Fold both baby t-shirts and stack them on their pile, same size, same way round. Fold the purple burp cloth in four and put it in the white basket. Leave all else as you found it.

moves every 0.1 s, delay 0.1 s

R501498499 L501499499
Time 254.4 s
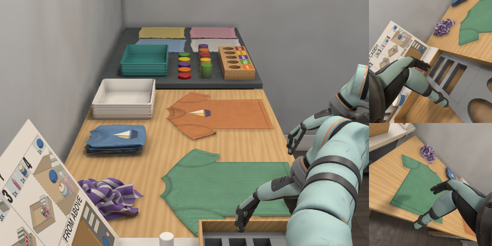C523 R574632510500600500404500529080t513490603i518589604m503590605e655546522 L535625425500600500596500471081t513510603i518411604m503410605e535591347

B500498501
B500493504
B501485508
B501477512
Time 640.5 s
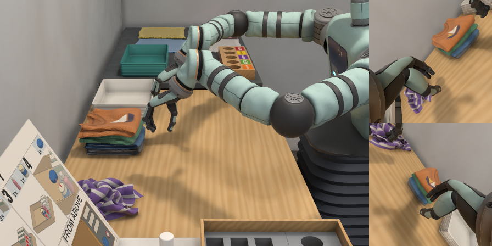C523 R487632598500600500402500480030t512518604i518561606m503561605e544589669 L484632548500600500599500485030t512482604i518440606m504439605e556599488

B500501500
B499509500
B498522500
B497536499
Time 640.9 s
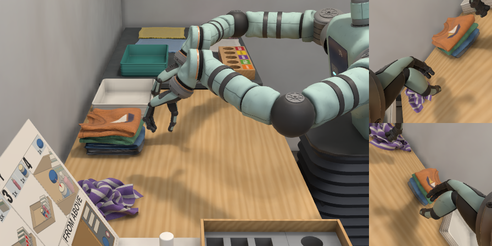C523 R487632597500600499402500480030t512518604i518561606m503561605e545589668 L484632547500600499599500485030t512482604i518440606m504439605e556598486

B497547499
B496555500
B496558500
B496557499
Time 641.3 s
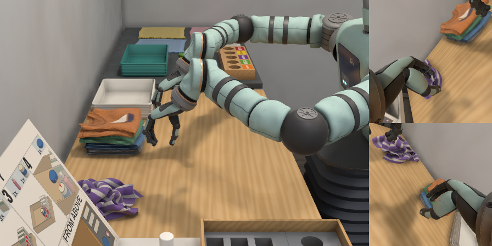C523 R489632573500600500402500480030t512518604i518561606m503561605e546589648 L486632523500600500599500485030t512482604i518440606m504439605e557598467

B496553499
B496544500
B497532500
B499518500
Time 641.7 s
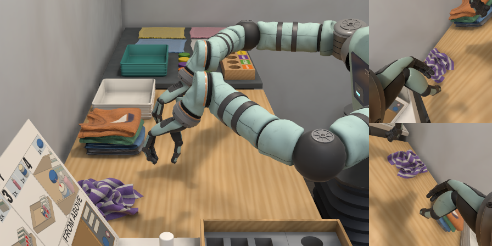C523 R490632552500600501402500480030t512518604i518561606m503561605e548589626 L487632502500600501599500485030t512482604i518440606m504439605e558598444

hold
hold
hold
hold
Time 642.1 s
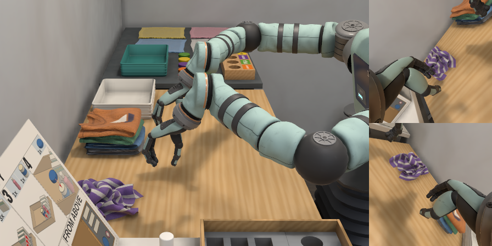C523 R490632551500600500402500480030t512518604i518561606m503561605e548589622 L487632501500600500599500485030t512482604i518440606m504439605e558598440

hold
hold
hold
hold
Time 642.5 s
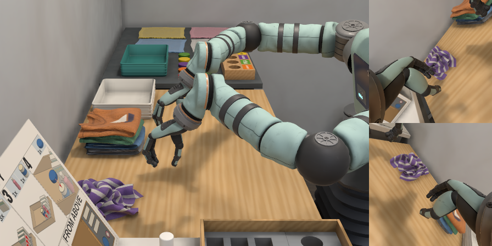C523 R490632550500600500402500480030t512518604i518561606m503561605e548589621 L488632500500600500599500485030t512482604i518440606m504439605e559598440

R503500506500501500500t500501500i500499500 L498501502500494500500i500501500
R504500509500503500500m500499500 L495505501500487500500t500499500m500501500
R505501510500503500500 L494506502500485500500
R505501510500503500500 L494506502499485501500
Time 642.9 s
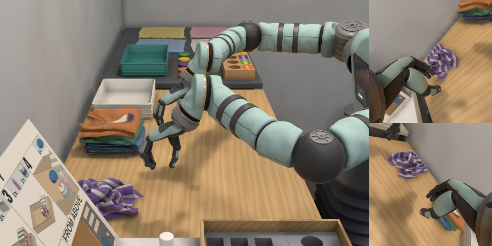C523 R491632552500600500401500483029t512518604i518560606m503561605e548589623 L486634500500600501600500497029t512482604i518440606m504440605e557599441

R504501510500503500500 L495506502499484501500
R504501510500503500500 L495506502500484500500
R505501510500503500500 L494506501500485500500
R505500510500503500500 L494506501500485500500
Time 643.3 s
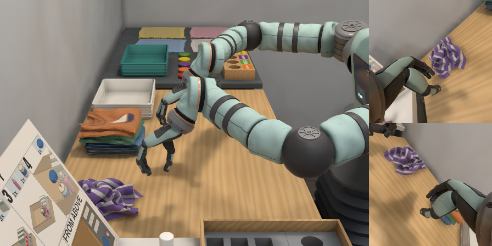C523 R493634557500600500401500487028t512519604i518560606m503560605e550589626 L483637501500600500598500521028t512481604i518441606m504440605e554600447

R504500510500503500500 L495506502500485500500
R504501509500503500500 L495506502499485501500t500499500i500501500m500501500
R504501508500503500500 L494506502499484501500t500496499i500504499
R504501507500503500500 L493508503499484501500t500499500i500501500
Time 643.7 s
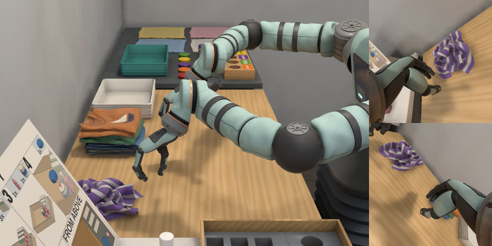C523 R494635561500600500400500492028t512519604i518560606m503560605e551589630 L480641501500600500590500543027t513481604i518441606m504441605e551600454

R503501506500503500500 L493509503500484501500
R503501506500502500500 L493509503500483501500
R504500505500502500500 L494508503499483500500
R504500505500502500500 L494508504499484500500
